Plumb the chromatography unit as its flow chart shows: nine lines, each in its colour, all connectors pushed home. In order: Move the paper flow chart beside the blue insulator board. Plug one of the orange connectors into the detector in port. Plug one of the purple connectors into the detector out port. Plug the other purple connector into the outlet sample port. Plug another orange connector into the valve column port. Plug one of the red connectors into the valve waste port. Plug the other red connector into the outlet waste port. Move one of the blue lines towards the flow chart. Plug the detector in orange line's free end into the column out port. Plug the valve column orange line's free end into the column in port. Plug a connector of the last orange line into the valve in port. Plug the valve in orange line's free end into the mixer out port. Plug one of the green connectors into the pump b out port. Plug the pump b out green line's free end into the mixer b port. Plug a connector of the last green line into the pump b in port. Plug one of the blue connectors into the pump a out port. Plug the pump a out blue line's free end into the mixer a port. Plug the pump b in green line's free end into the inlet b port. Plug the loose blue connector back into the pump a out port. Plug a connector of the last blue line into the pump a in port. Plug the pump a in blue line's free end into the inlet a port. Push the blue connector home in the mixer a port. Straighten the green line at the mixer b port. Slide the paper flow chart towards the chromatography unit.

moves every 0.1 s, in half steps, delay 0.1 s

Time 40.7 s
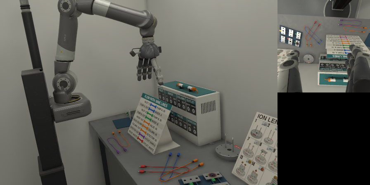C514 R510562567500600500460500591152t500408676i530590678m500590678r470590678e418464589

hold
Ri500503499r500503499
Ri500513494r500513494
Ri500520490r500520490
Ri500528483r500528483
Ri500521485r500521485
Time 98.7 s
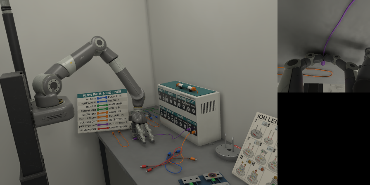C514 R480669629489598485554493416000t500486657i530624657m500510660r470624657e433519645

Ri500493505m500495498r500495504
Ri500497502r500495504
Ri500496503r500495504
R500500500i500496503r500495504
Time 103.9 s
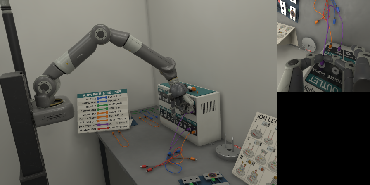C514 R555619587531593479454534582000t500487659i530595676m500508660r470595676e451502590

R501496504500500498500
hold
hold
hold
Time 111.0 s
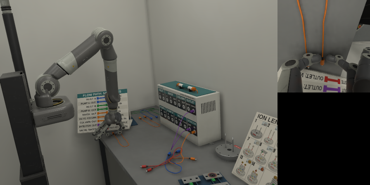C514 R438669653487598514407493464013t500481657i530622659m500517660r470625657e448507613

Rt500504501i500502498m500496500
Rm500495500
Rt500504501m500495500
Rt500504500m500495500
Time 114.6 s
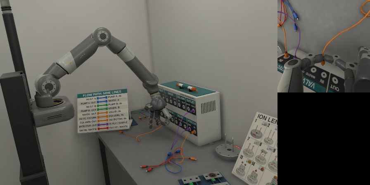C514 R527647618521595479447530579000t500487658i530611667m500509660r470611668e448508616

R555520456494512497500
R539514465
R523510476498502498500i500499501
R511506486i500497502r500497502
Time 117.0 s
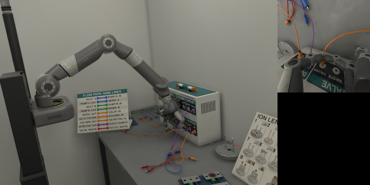C514 R544649608530593477457534584000t500487658i530602673m500509660r470602673e454516612

R508504502
R506502501
R502500502500498498500i500499501m500494497r500499501
R501498504500496498500t500504498i500497501r500497501
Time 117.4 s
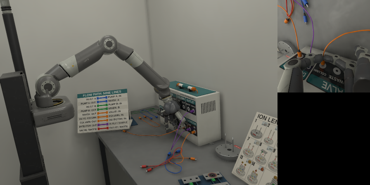C514 R545650608530593478457534583000t500487658i530602673m500509660r470602673e455518612

R501496506500494498500i500496502r500496502
R501496506502494498500i500496502m500493496
Rt500505497i500497502r500497502
Rt500506497i500497501m500491495r500497501
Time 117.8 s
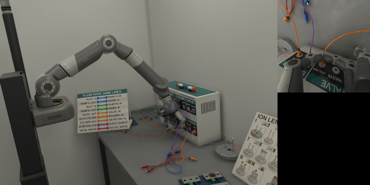C514 R545650609531593479454534582000t500486658i530598675m500508660r470599675e454516612

Rt500507496m500490494r500497501
Rm500489494
Rt500508495i500502499m500489493r500502499
R503500505i500507497m500488493r500507496
R505500505500498500500t500509495i500510495m500487492r500510495
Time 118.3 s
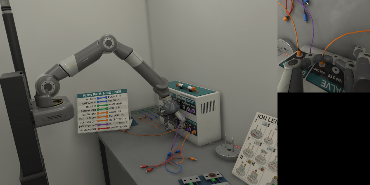C514 R545650609531593479454534582000t500486658i530596676m500508660r470595676e454516612

R509500506500496500500i500510495r500510495
R513500509500494500500t500510494i500507496m500486491r500508496
R514498511500494500500
R518496514500496500500t500511494i500502498m500484490
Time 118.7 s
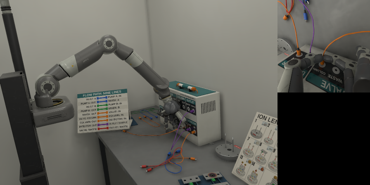C514 R546650609531593480453534581000t500487658i530607670m500508660r470607670e455517611

R519496516
R518498514t500512493m500483489
R516496513
Ri500499501m500481488r500499500
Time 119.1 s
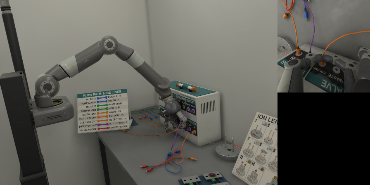C514 R547650609531593480452534581000t500487658i530608669m500508660r470609669e456518611

Rt500513492m500480487r500498501
hold
Ri500498501m500479486r500499501
Rt500514491i500498501r500498501
Ri500498501m500478485
R509498508
R502498502t500515490i500499501m500477484
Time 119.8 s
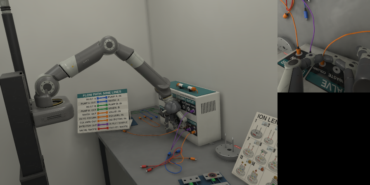C514 R547650609531593480452534581000t500487658i530606670m500508660r470605671e456518611

R500500502t500510493i500504498m500484489r500505497
Rt500501497i500512492m500498496r500513492
Rt500494500i500518487m500508500r500518487
Rt500494500m500510500r500514489
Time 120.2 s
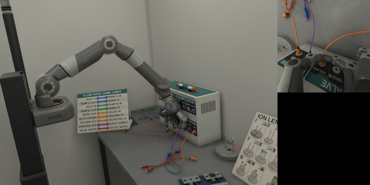C514 R547650609531593480452534581000t500487658i530610668m500508660r470611668e455518611

Rt500493500m500510501r500506495
Rm500504501r500505496
Rt500496500i500501499
R498498500t500499500m500499500
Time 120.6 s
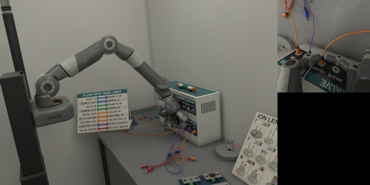C514 R547650610532593480451534581014t500480657i530624658m500518660r470623659e455517611

R494494501t500501501
R487488504500502500500
R467482504500512500500
R445474500502524502500t500501500
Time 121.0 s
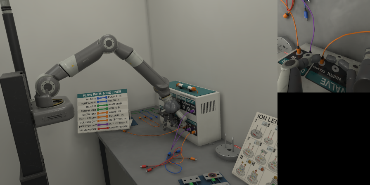C514 R546649610531593480452534581014t500480658i530624657m500517660r470623658e454516611

R419474488506546503500
R396478478507566503500e455456534
R386486468508578502500
R385494462508584502500
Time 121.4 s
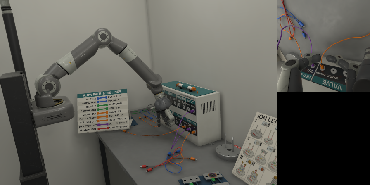C514 R528644607523594475481530594014t500480658i530625657m500517660r470623658e446506617

R387500454508586502500
R391502451510586500500
R393504451509586498500
R393508451507586497500
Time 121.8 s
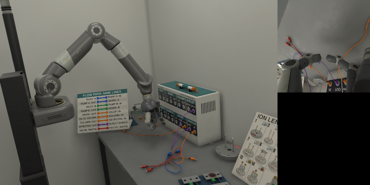C514 R503643598507596473542522588014t500481658i530625657m500517660r470623658e438499619

R396510447507588495500
R403508443505586495500
R422508438505580495500
R445510434503576493500e511496476
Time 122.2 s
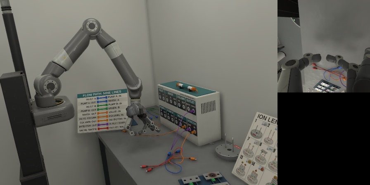C514 R480645587494597478589515544014t500481658i530625657m500517660r470623658e435493616

R483510430502576492500e523510476
R516508426499578494500e536522472
R533506425497582493500
R538506428498584491500
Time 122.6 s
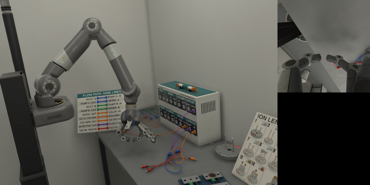C514 R475647572489598484599508485013t500481658i530625657m500517660r470623658e439495610

R540506430496584491500
R540508432493584493500
R537514434491584494500
R537518436491580494500
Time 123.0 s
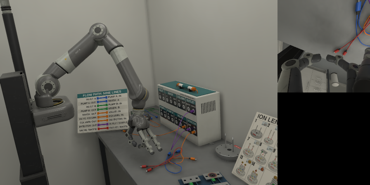C514 R484648556486598489569502427013t500481658i530625657m500517660r470623658e448503606

R533524443491574494500
R528530452493564497500
R518532469494544499500
R510528482496524499500
